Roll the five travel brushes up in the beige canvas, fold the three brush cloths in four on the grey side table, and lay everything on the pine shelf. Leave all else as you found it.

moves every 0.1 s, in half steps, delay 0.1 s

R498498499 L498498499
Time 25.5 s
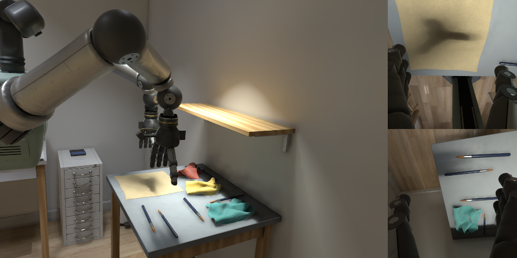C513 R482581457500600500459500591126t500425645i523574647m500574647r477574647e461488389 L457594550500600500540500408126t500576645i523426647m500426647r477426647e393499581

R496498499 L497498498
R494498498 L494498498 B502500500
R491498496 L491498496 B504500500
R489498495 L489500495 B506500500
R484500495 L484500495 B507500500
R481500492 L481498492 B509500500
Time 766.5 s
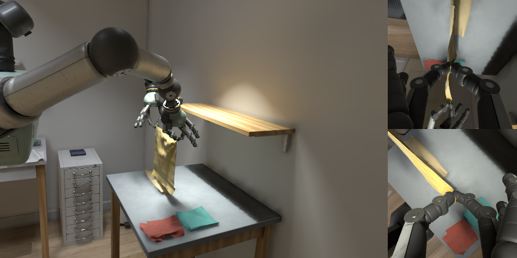C513 R487566511511583555598499480000t500496643i523578645m500507648r477578645e455495400 L462566561516593468590500544000t500505645i523413641m500494648r477422645e374500594

R508494503 L508494503
L500496500
hold
hold
R498498499
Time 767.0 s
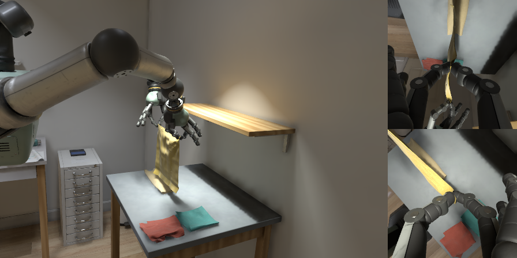C513 R489565512512582556598499481000t500496643i523578645m500507648r477578645e456495401 L464565561517593467590500544000t500505645i523413641m500494648r477422645e376499592

hold
hold
hold
hold
hold
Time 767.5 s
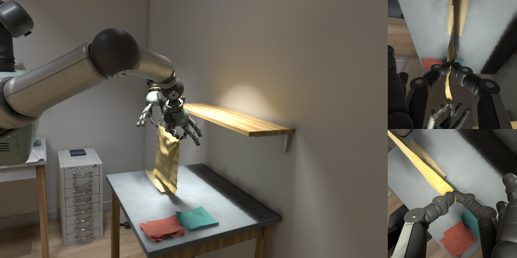C513 R489565512512582556598499481000t500496643i523578645m500507648r477578645e456495401 L464565561517593467590500544000t500505645i523413641m500494648r477422645e376499592

hold
hold
hold
hold
hold
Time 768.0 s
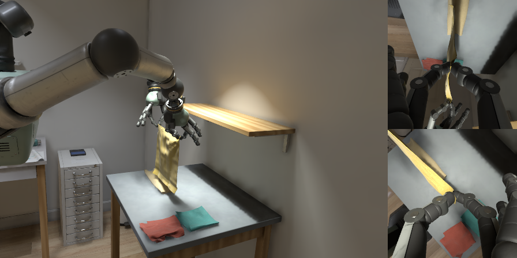C513 R489565512512582556598499481000t500496643i523578645m500507648r477578645e456495401 L464565561517593467590500544000t500505645i523413641m500494648r477422645e376499592

hold
hold
hold
hold
hold
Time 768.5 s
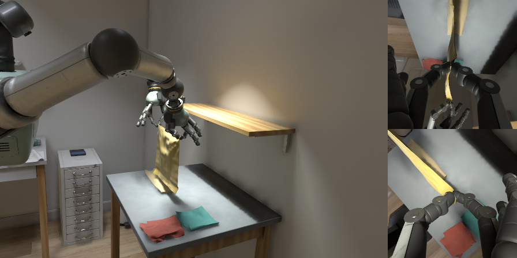C513 R489565512512582556598499481000t500496643i523578645m500507648r477578645e456495401 L464565561517593467590500544000t500505645i523413641m500494648r477422645e376499592

hold
R495506497502498501500e501500503 L495504497498500499500
R492514497 L491510496
R488522497 L487516494
R484528495 L486520493
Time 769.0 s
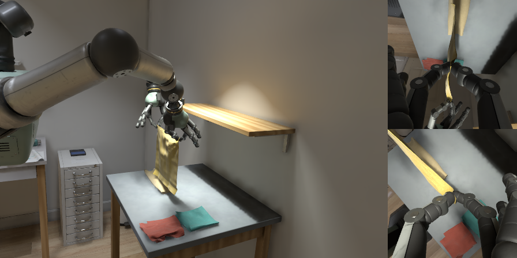C513 R488567512511582556598500481000t500496643i523578645m500507648r477578645e456495400 L463567561517593467590499544000t500505645i523413641m500494648r477422645e375500593

R482528491 L481522492
R480526490501498498500 L479520491
R477524487 L477520487
R475522486500500500500 L475518486
R474520485 L474516485
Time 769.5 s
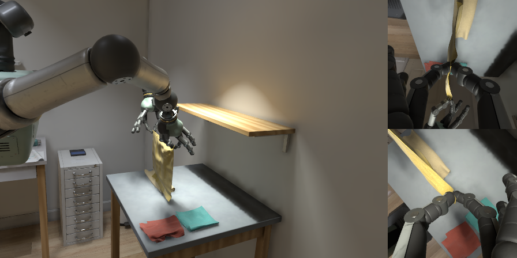C513 R484575510511582557598499482000t500496643i523578645m500507648r477578645e457498398 L458572559517593467590499544000t500505645i523413641m500494648r477422645e371504597

R474516485 L474516485497500501500
R471514486 L472514484
R469512485 L469512485
R469512485 L470512483
R470512483 L470514483
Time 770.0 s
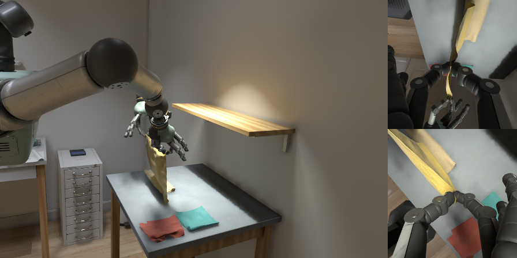C513 R476580506511582556598499482000t500496643i523578645m500507648r477578645e457501393 L451577555517592466590500544000t500505645i523413641m500494648r477422645e367507601

R472514484 L472516484
R474516485 L471516486e488506507
R473518487 L471518486e490504505
R473518487 L474518485
R474518485497502501500 L474520485502500501500
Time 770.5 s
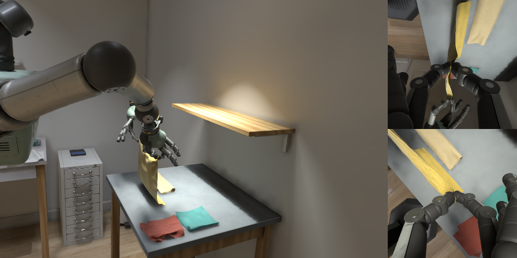C513 R469584502511582556598499482000t500496643i523578645m500507648r477578645e456502390 L444582551517592466590500544000t500505645i523413641m500494648r477422645e362510603

R474518485 L474520485
R475518486 L476520489
R475520486 L474522488
R475520486e501504498 L475522486
R475522486 L475524486
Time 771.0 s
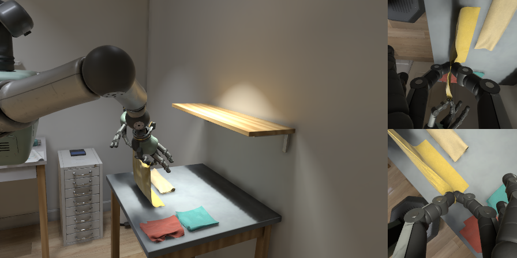C513 R463590498511583555598500481000t500496643i523578645m500507648r477578645e456505388 L437588548517593467590500544000t500505645i523413641m500494648r477422645e359513605

R476520489500500500500 L477524487
R477522487 L475522486
R475522486 L475522486
R475520486497502501500 L475520486
R473518487 L475520486
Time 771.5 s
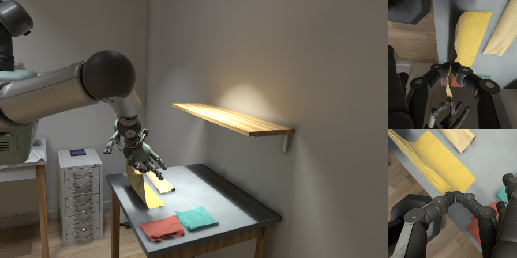C513 R458596495511583555598500481000t500496643i523578645m500507648r477578645e457507387 L432595545516593467590500544000t500505645i523413641m500494648r477422645e356516607

R473518487 L474520488
R474520485 L473520487
R475518486 L474518485502500501500
R477516487499502502500 L478516486
R480514490 L480516487
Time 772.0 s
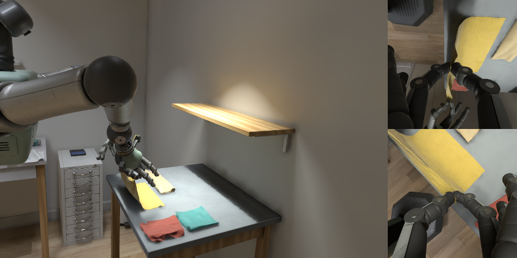C513 R450602492511583554598500480000t500496643i523578645m500507648r477578645e458509387 L425601541516593467590500544000t500505645i523413641m500494648r477422645e354519608

R484510492 L484512492
R487508494498500499500 L487508494
hold
L497500498
R498498499
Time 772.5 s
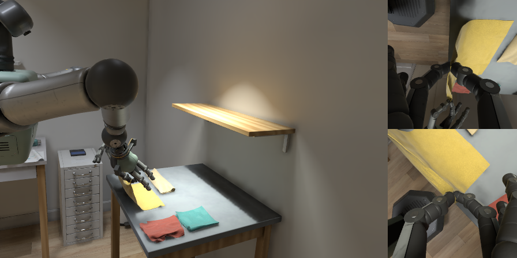C513 R448604490511584553598500479000t500496643i523578645m500507648r477578645e458511388 L422603540516593467590500544000t500505645i523413641m500494648r477422645e354521609

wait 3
R500500500499502502500 L501502503
R505502503496504502500 L504506505502500501500
R510506507494506501500 L507508507504500501500e516496494
R513508509493508503500e508486536 L510510511504500501500e515494491
R513510509491508503500 L514512512503500502500
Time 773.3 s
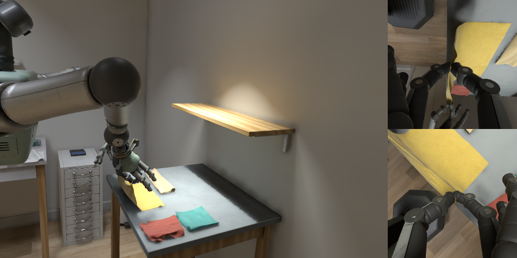C513 R449605491512586550597501475000t500496643i523578645m500507648r477578645e459510390 L423605541516594469590500544000t500505645i523413641m500494648r477422645e355521608

R515510510492508502500 L514514512503500502500
R515512510492508502500 L514514512504498501500
R518512509492508505500 L516514513504498501500
R518514512492508505500 L517514511503500502500
R520516513491508503500 L521516511503500502500
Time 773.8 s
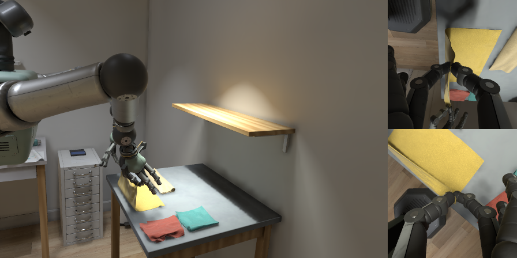C513 R454609494512590542595502468000t500496643i523578645m500507648r477578645e461507400 L428609545514595472589500545000t500505645i523413641m500494648r477422645e359521607

R523516513491508503500 L523516513504500501500
R523518513492508502500 L522518514504500501500
R520518513492508502500 L520518513503500502500
R518518512491508503500 L521518511503500502500
R520520513492508502500 L520518510504500501500
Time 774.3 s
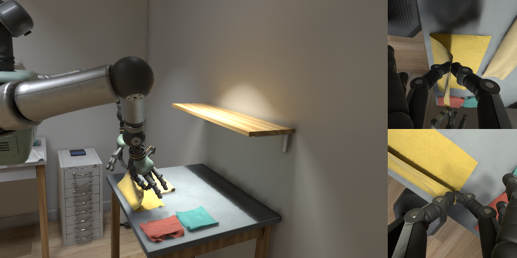C513 R460614498512594533592502461000t500496643i523578645m500507648r477578645e463508410 L434614548512596475589500545000t500505645i523413641m500494648r477422645e365522605

R520520510493508503500 L518520512504498501500
R518520509493506503500 L517520511503498502500
R518520509493506503500 L518520509503500502500
R517520511493506503500 L518520509504500501500
R518522509494506501500 L517522511504500501500
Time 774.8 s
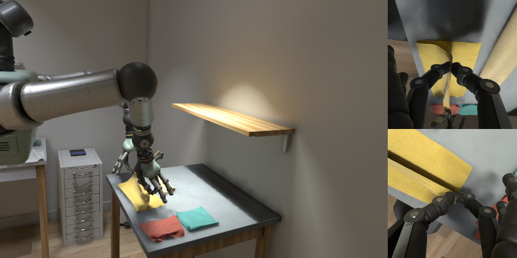C513 R466620502511596526589502455000t500496643i523578645m500507647r477578645e464511419 L440620552511597478589500545000t500505645i523413641m500494648r477422645e371524603

R518522509493506500500 L515522510e522504488
R516522508493506500500 L516522508502500501500
R512520508494506501500 L514518507
R512518508496504502500 L510518507504500501500
R508514505497504501500 L508514505
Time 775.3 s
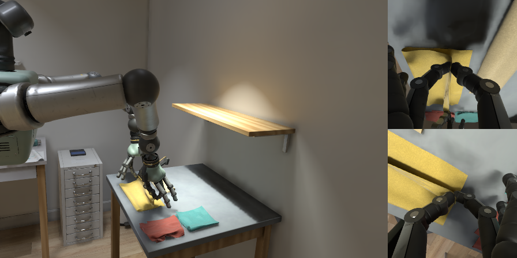C513 R471626505511597520586500450000t500496643i523578645m500507647r477578645e464515428 L444627554510598480589500545000t500505645i523413641m500494648r477422645e376526600

R506510502497502501500 L505510503
R503504499 L502504501
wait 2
Rt500521487 Lt500476485m500540471
Rt500512492i500506497m500473482r500506497 Lt500485491i500496497m500529481r500494497
Rt500494499i500514492m500496494r500514492 Lt500504498i500489492m500504494r500486492
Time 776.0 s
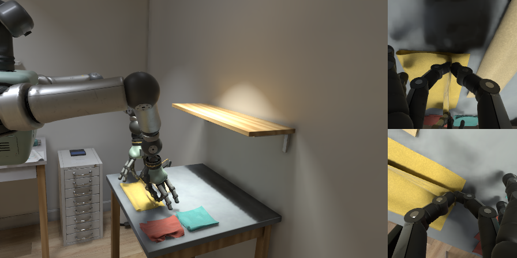C513 R472629505511598518586500449000t500496643i523578645m500507647r477578645e464517430 L446629555510598482589499546000t500505645i523413641m500494648r477422645e378527600

Rt500482502i500519489m500514499r500519489 Lt500517500m500485498r500481489
Rt500479502i500517489m500517499r500517489 Lt500520501i500490493m500482499r500485490
Rt500479502i500513490m500519501r500513490 Lt500520501i500492493m500481500r500489492
Rt500490501m500509501 Lt500510500m500490500r500492494
Rt500497500 L499498497t500503500m500497500
